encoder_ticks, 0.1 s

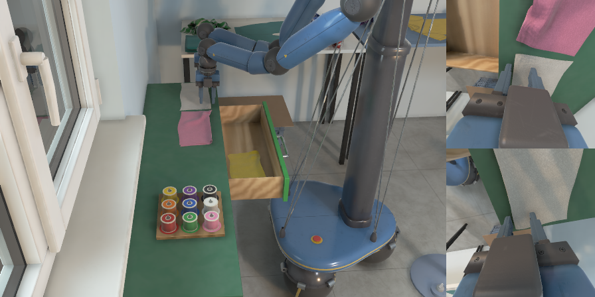R joints 19 17 90 1 -104 -108, 520 -361 776, 4 0 -100, 100 0 4, 38. L joints -42 40 51 -1 -90 132, 517 -177 776, 4 0 -100, 100 0 4, 38. Torso joints 618. Base. Camera 565 1553 1682, -5 -83 -55, -100 7 0
2259,2238,3068,2054,862,815,38,1564,2507,2627,2032,1027,3553,38,618,0,0,2048

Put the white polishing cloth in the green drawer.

2260,2237,3067,2054,864,815,38,1564,2509,2621,2032,1032,3553,38,618,0,0,2048
